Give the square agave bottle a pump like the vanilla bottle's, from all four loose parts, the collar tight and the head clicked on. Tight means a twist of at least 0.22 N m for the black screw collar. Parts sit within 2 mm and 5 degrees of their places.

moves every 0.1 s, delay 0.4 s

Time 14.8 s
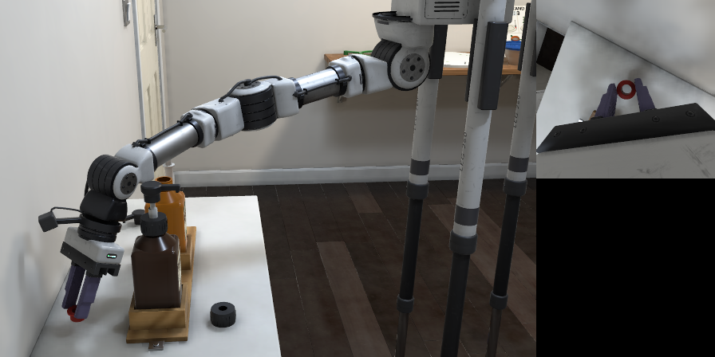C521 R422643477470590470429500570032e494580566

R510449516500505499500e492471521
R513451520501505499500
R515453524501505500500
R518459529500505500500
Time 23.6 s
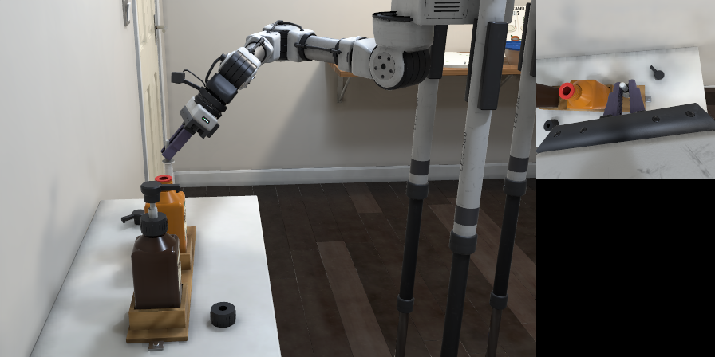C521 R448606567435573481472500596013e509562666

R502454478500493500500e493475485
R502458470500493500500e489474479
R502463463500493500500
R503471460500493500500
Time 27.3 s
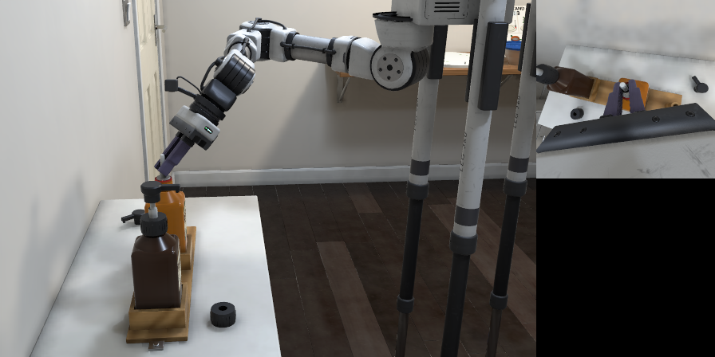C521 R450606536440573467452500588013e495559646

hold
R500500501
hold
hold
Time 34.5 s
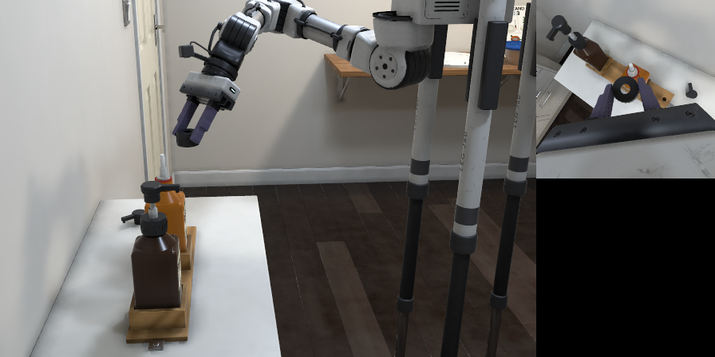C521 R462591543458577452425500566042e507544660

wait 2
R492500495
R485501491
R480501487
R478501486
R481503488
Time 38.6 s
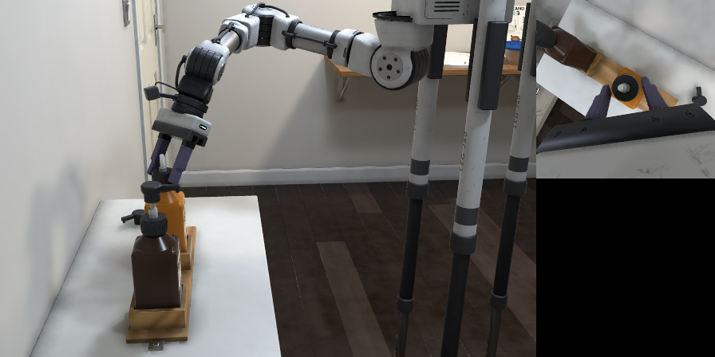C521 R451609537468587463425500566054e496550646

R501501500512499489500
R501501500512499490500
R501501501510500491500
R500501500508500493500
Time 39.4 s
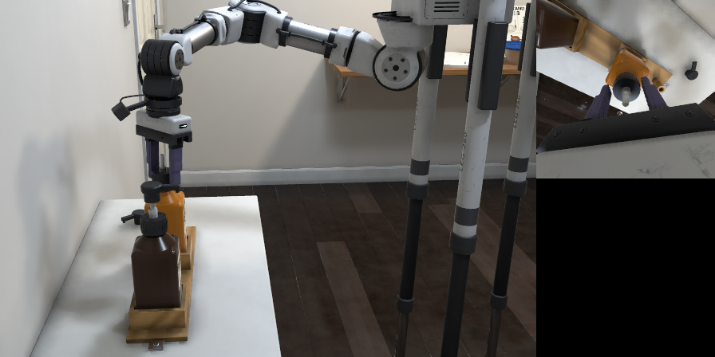C521 R451610537497600496425500566054e489544624

hold
hold
hold
R500500500500500500484
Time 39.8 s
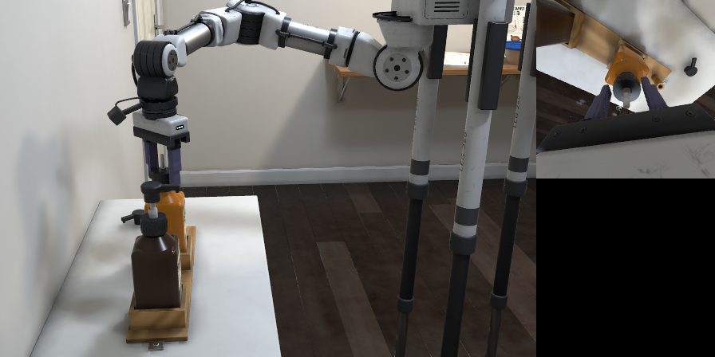C521 R451610537500600500425500566054e488545620

hold
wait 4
R500501500500500500493
R499503500500500500504
R499503500500512500500e500498499
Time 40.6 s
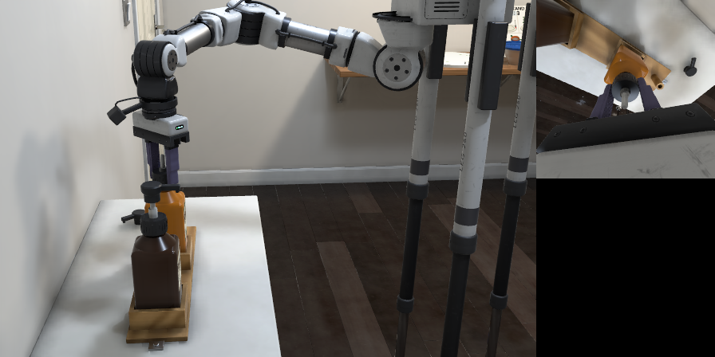C521 R451610537500600500425500566042e488545620

R499503500500533500500
R499504500501549500500e502492498
R499504500501554500500e502490497
R499504500501555500500e502490497
R499504500501555500500e502491497
R499504500501555500500e502491496
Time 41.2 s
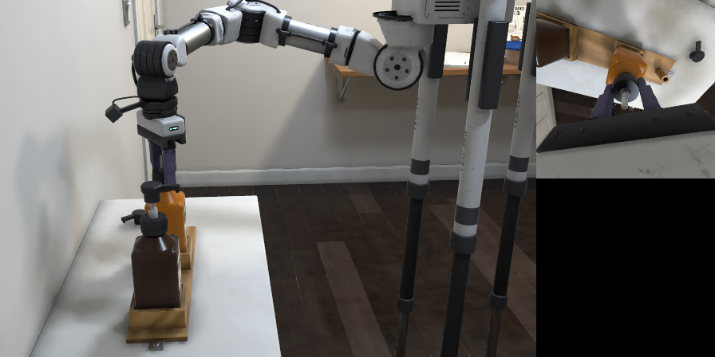C521 R451610537500600500449500586042e488544620

R499504500501555499500e502492496
R499504501501555499500e499502499
R499504501501555500500
R499504501501555500500
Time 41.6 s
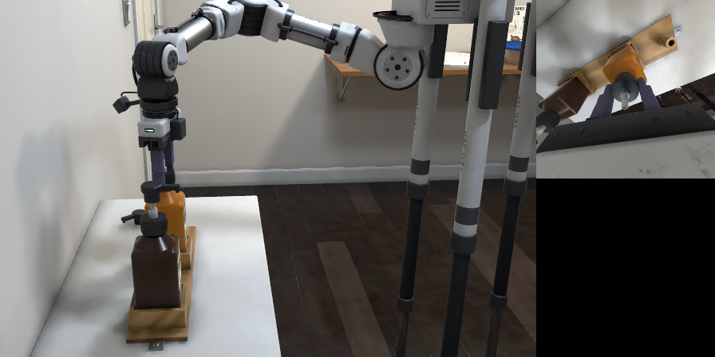C521 R451610537500600499527501596042e489539619

R499503501502555499500
R499503501502555499500e499503498
R500503501501555499500
R500503501501555500500
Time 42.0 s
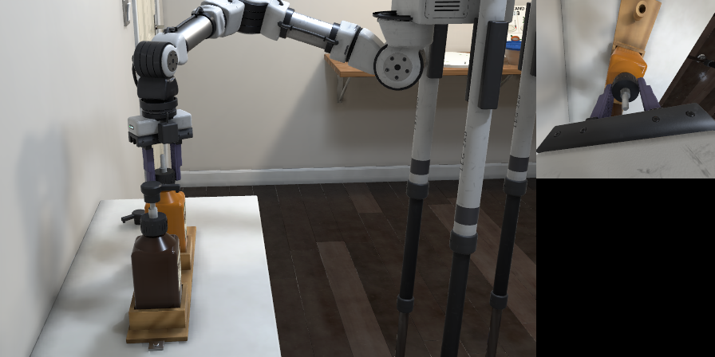C521 R451610537499600499588501547042e490538619

R500503501501555499500e499503500
R500503501501555499500
R500503501501555500500e499503500
R500503501501555500500
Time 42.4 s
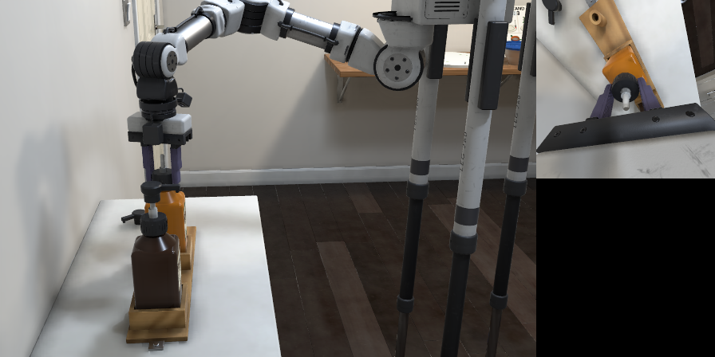C521 R451611537499600500595500469042e490538618

R501503501501555500500
R501503501501555500500
R501503501501555499500e499503500
R501503500501555499500
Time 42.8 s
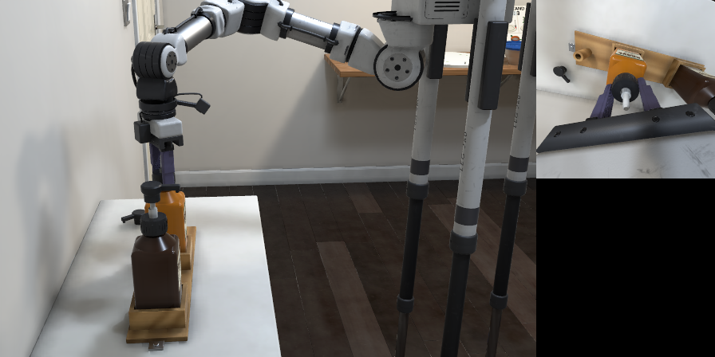C521 R451611537500600500544500410042e490538618

R501503500501555499500
R501503500501555499500e499503499
R501503500501554499500
R500503500501554499500
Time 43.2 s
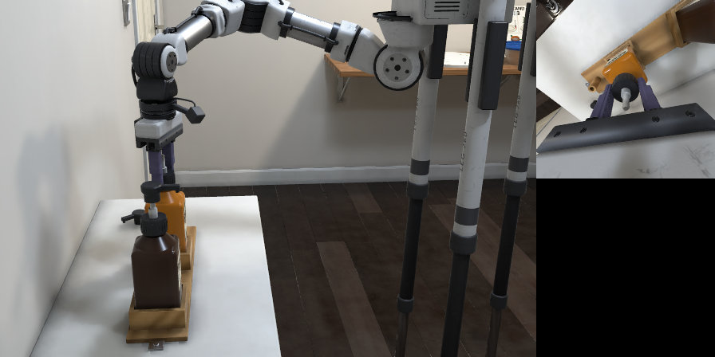C521 R451611538500600499465499406042e490537619

R500503499501555499500e502490494
R500503499501543499500
R500503499501522499500
hold
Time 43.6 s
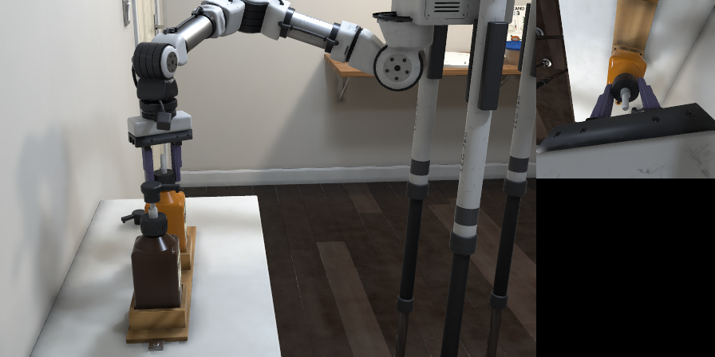C521 R451611538500600499408499460042e490537619

hold
R500503500500500500512
hold
hold
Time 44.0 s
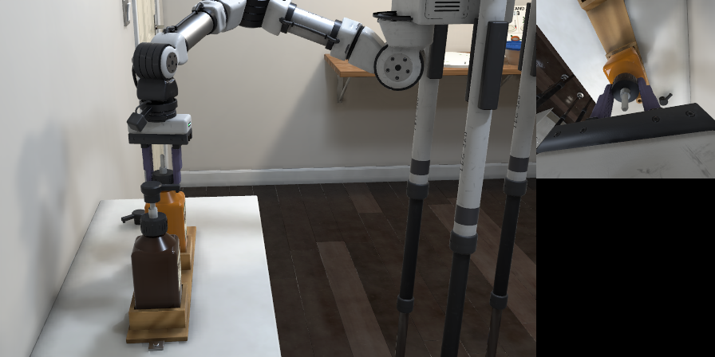C521 R451611538500600500400500508042e491534617

hold
hold
hold
R500499500500496500500
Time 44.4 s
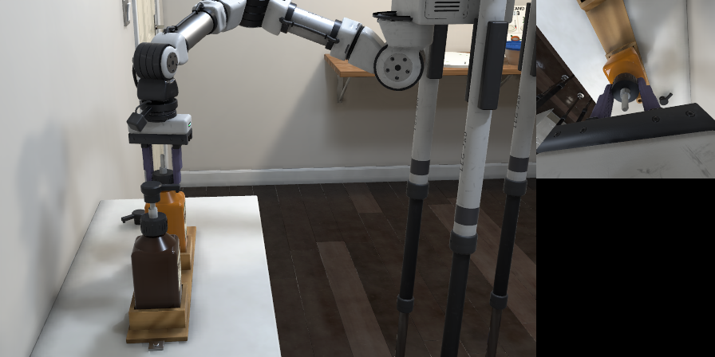C521 R451611538499600500400500508047e491534617

R500500500500478500500
R499500500500457500500e497510503
R500500500500447500500e498508503
R500499500499445500500
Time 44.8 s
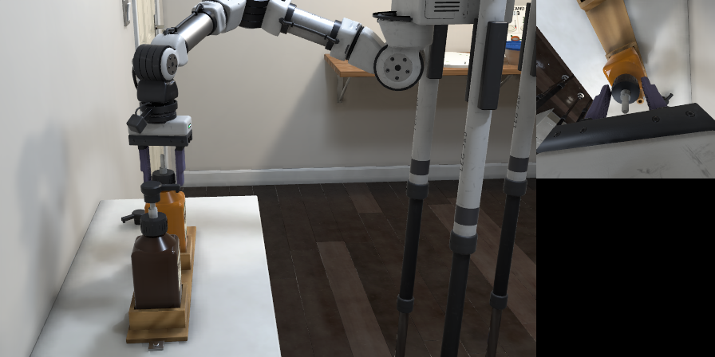C521 R451612538500600500400500507054e491534617

R500500501499445499500e497511503
R499500500500445500500
R500500500500445500500e498509502
R500500500499445500500
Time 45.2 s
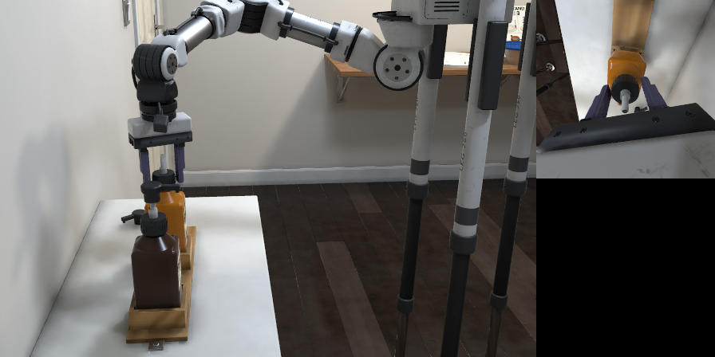C521 R451612537499600500415500448054e490537618

R500500500499445500500e498509502
R500500500500445500500
R500500500500446500500e498508500
R500500500500446500500
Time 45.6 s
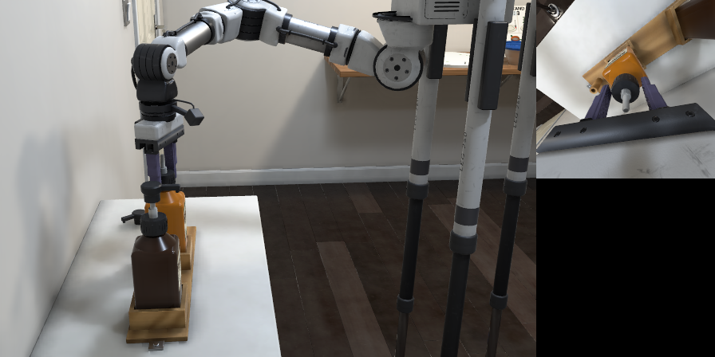C521 R451612538500600500480500402054e489542619

R499500500499445500500e499507502
R500500500499445500500
R500499501500445500500e499506501
R500500500500445500500
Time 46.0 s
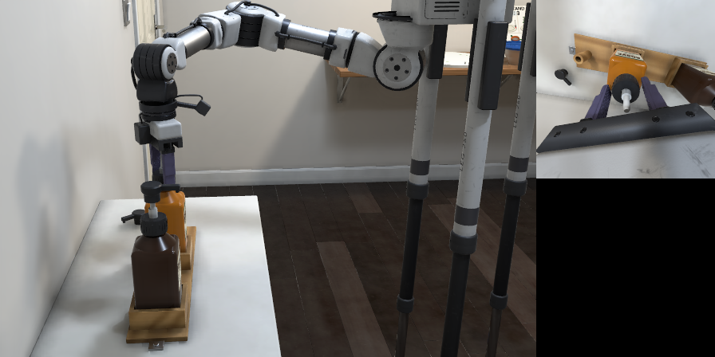C521 R451611537500600500557500418054e488546620

R500500500500445500500e499505499
R500501500499445500500
R500500500499445500500e499505500
R500500500500445500500
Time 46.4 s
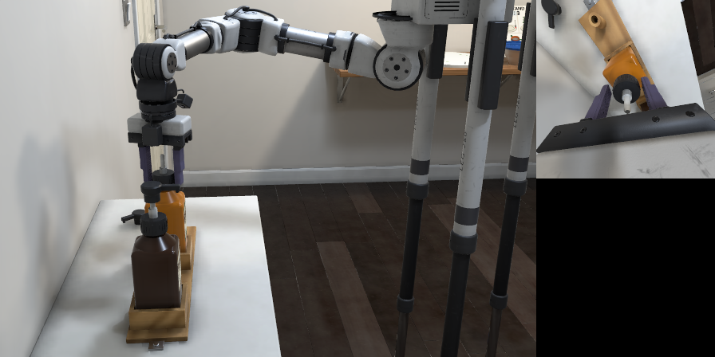C521 R451611538500600500599500486054e487549621

R500499500500445500500e500502500
R500500500499445500500
R499500500499445500500e500505502
R500500500499445500500
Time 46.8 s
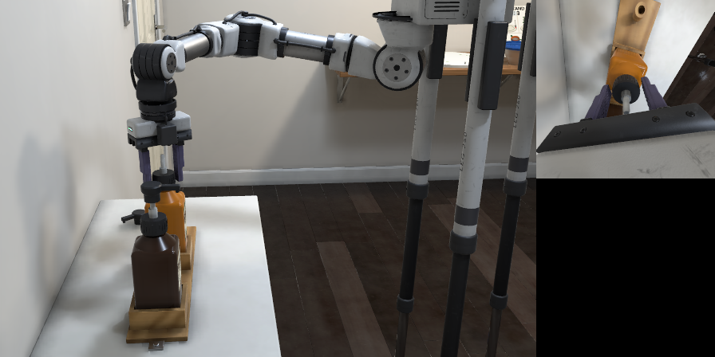C521 R451611538500600500578500563054e487552621

R500500500500445500500e500504501
R500500500500445500500
R500500500499445500500e500503501
R500500500499449500500
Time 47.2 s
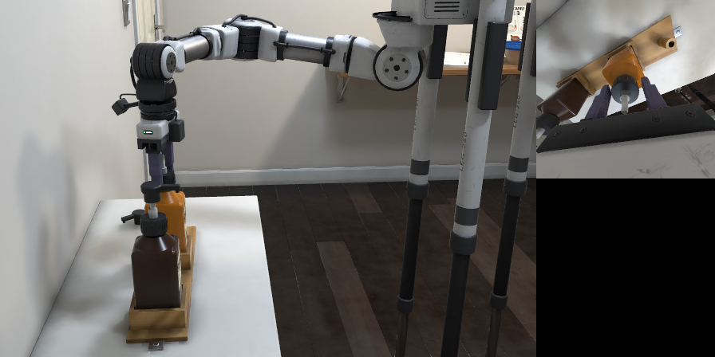C521 R451611538500600500507500600054e487554621

R500500500500468500500
R500500500
hold
hold
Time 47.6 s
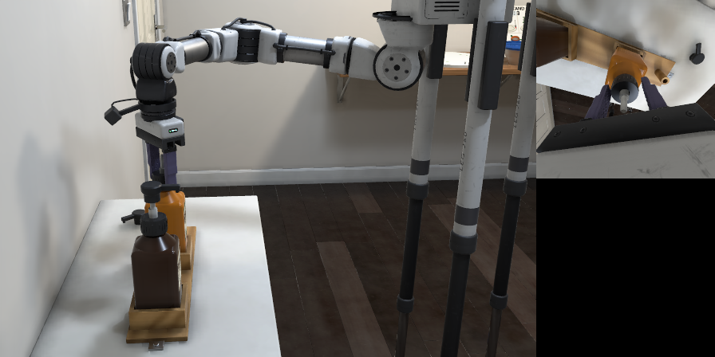C521 R451611538500600500432500574054e486556621

R500500500500500500484
hold
hold
hold
hold
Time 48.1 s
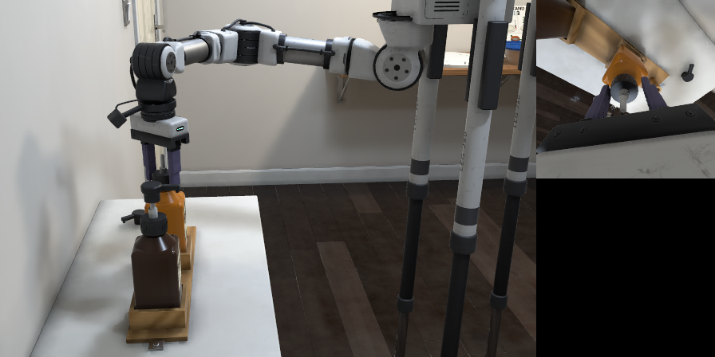C521 R451611538500600500420500560054e486557621

hold
R499500500500512500493e501498502
R500500500500534500500
R500500500500550500504e501496502
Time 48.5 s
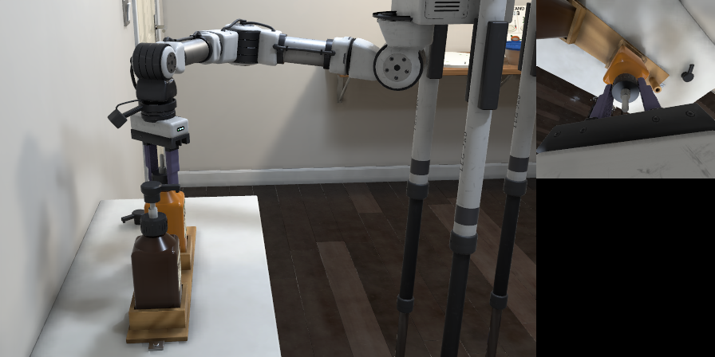C521 R451611537500600500420500559042e486557621

R500500500500555500500
R500500500501556500500e501493500
R500500500501556500500
R500500501501555500500e501494501
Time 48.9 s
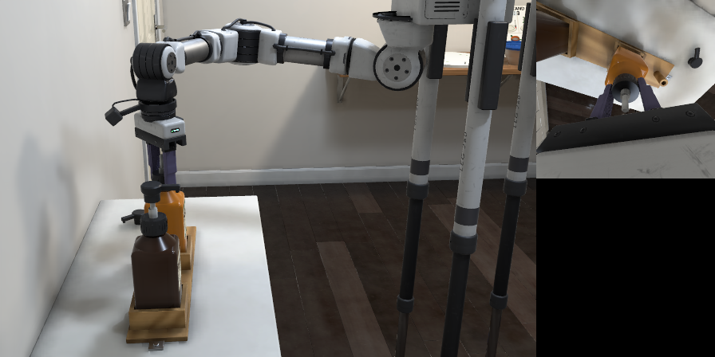C521 R451611537500600500443500582042e486557621

R500500501501555500500
R500501500501556500500e500495498
R500501500501556500500e501493499
R500501500501555499500
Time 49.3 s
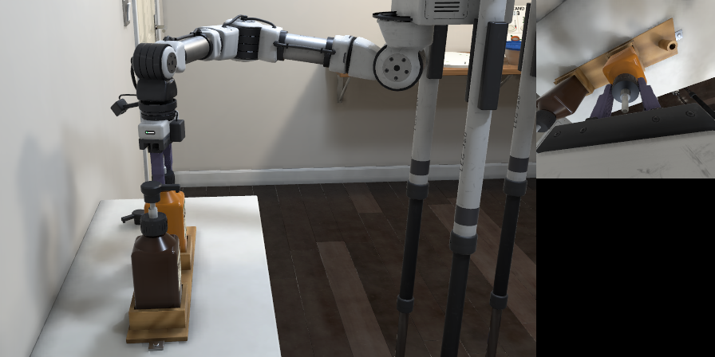C521 R451612537500600499522501598042e487555621

R500501500501555499500e501492498
R500501500501556499500
R500501500501556499500
R500501500501555499500e501493498
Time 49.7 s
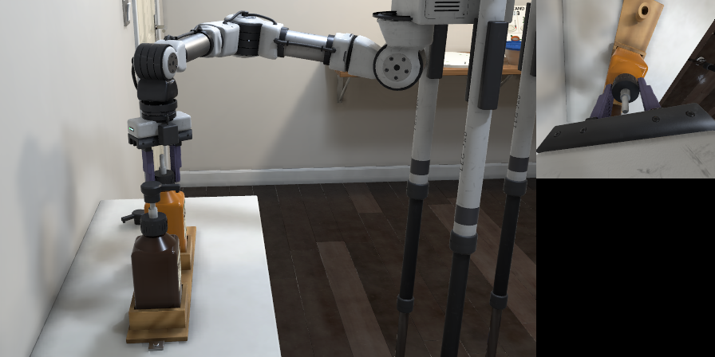C521 R451612537499600499587501550042e487552622

R500501500501555499500
R500501500501556499500e501492498
R500501500500556500500
R500501500500555500500e502491500
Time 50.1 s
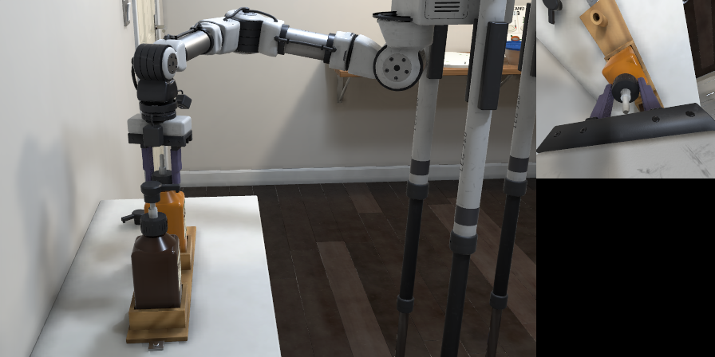C521 R451612537500600500595500470042e487550621

R500501500501555500500
R500501500501556500500e502491498
R500501500501556500500
R501501500501555500500e502490497
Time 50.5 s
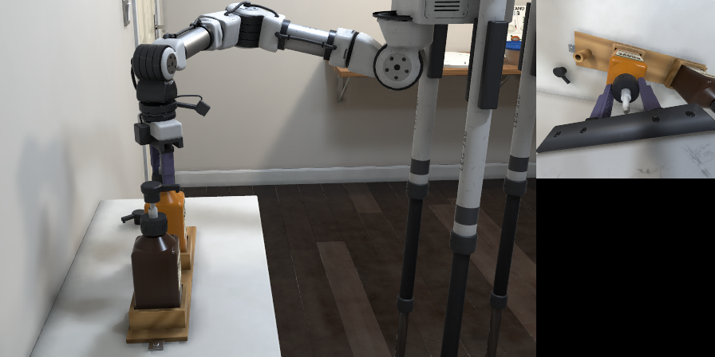C521 R451612538500600500543500410042e488547621

R501501500501555500500
R501501499501556499500e502489495
R501501499501556499500
R501502499501555499500e502489493
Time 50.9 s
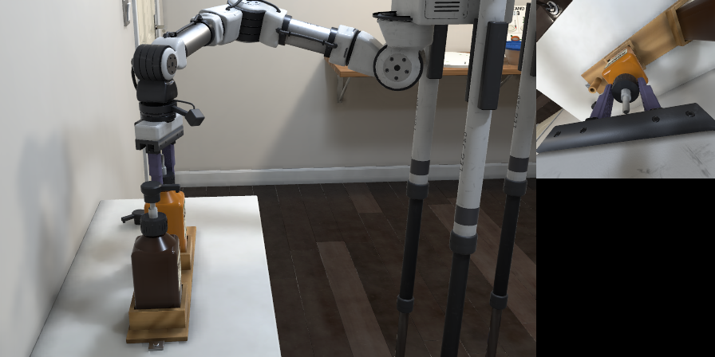C521 R451612538500600499463499407042e488543620

R500502500501555499500
R500502500501543499500
R501501500501522499500
hold
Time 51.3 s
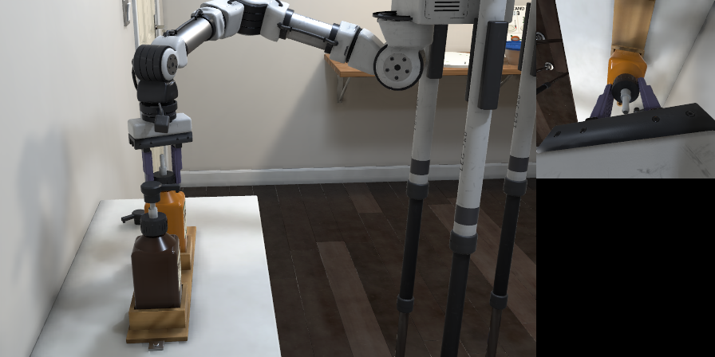C521 R451612538500600499406499465042e489539619

hold
hold
R500501500500499500511
hold
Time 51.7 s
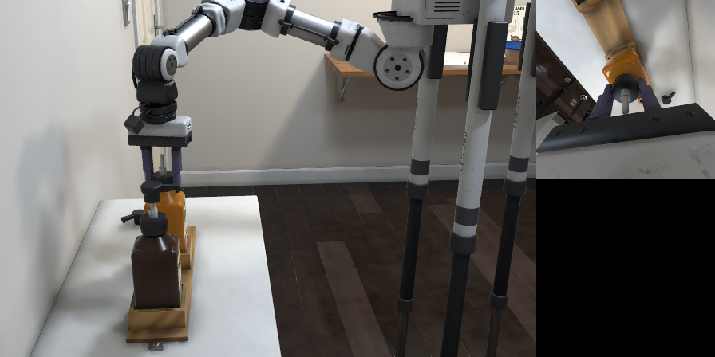C521 R451612538500600500401500514042e490535617

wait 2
R500501500
hold
R500500500500488500500e500500499
R500500500500468500500
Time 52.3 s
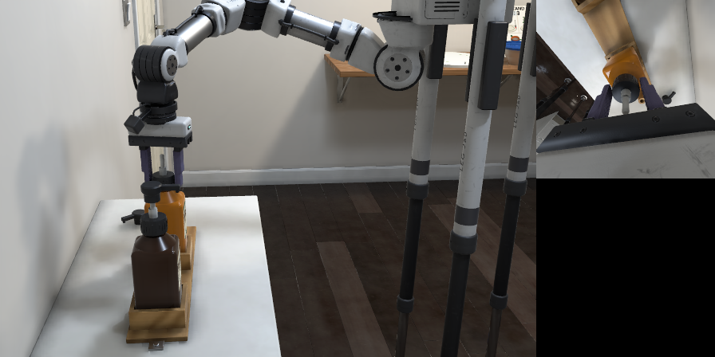C521 R451612538500600500401500513053e490535617

R500499500499453500500e497509503
R499499500499449499500
R500500500500448500500e497510502
R500501500500448500500
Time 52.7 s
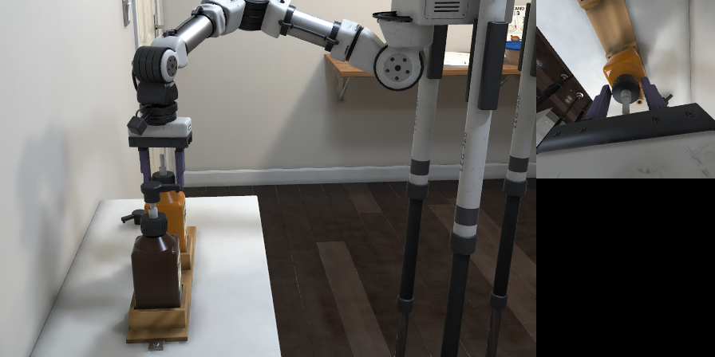C521 R451613537500600500400500500053e490536617

R500500500499448500500e498508502
R499500500499448500500
R500500500499448500500e498508501
R500500500500448500500
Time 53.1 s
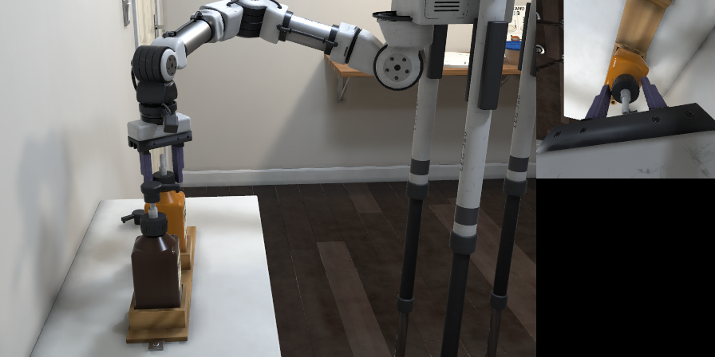C521 R451612537500600500427500431053e489540619

R500500500500448500500e498508500
R500500500499448500500
R500499501499459500500
R500500501500480500500e500500500
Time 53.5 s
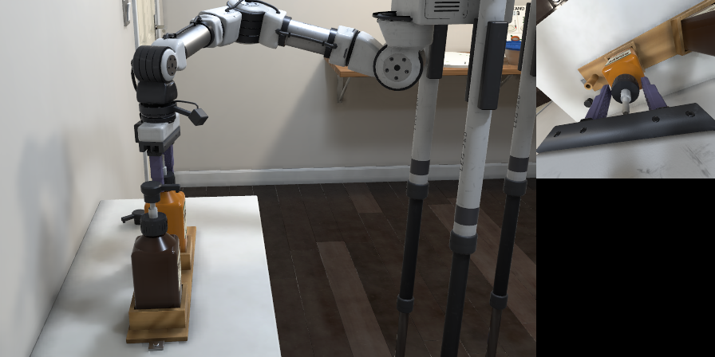C521 R451612537500600500496500400053e488544620

hold
hold
R500501500500500500500
hold
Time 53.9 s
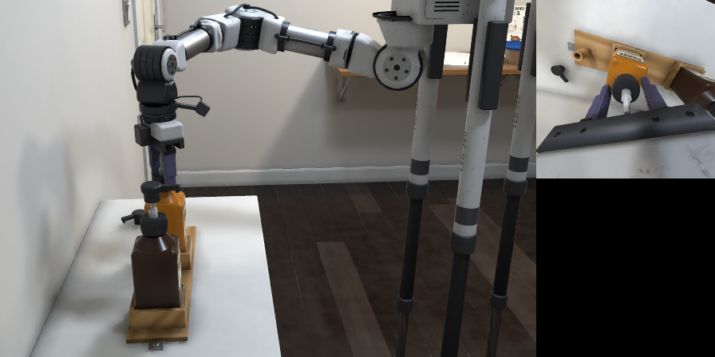C521 R451612538500600499558499418053e487548621

R500500500
R500500500500500500460
R500500500500500500460
R500500500500500500460
